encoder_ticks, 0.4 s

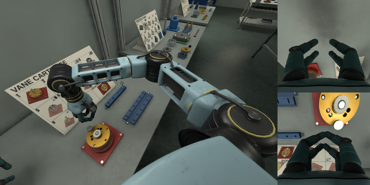R joints 84 17 -85 93 -95 94 142, 442 0 136, -1 0 -100, -41 91 0, 0, tips 18 -1 129, 19 9 131, -19 4 130, -19 -7 130. L joints 90 79 -93 123 -92 87 55, 392 310 125, 0 0 -100, 98 20 0, 27, tips 19 22 131, 19 -22 131, -19 -22 131, -19 22 131. Torso joints 678. Base. Camera 117 -44 574, 53 -38 -76, -58 -81 0
3002,2240,1084,3107,962,3116,3661,0,18,-1,129,19,9,131,-19,4,130,-19,-7,130,3070,2945,985,3446,1000,3036,2678,27,19,22,131,19,-22,131,-19,-22,131,-19,22,131,678,0,0,2048

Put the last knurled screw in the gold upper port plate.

3012,2297,1090,3114,972,3117,3416,24,18,-23,131,19,23,131,-19,22,131,-19,-23,131,3070,2944,985,3445,1000,3037,2679,27,19,22,131,19,-22,131,-19,-22,131,-19,22,131,678,0,0,2048
